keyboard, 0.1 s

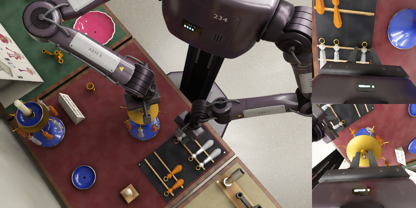R -29 1155 385, 0 100 0, -96 0 -28, 25. L 119 1349 328, -26 94 -22, -62 0 78, 36. Base. Camera 1387, 1 95 33, 100 -2 0

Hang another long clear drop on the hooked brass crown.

R> x25 L> f5
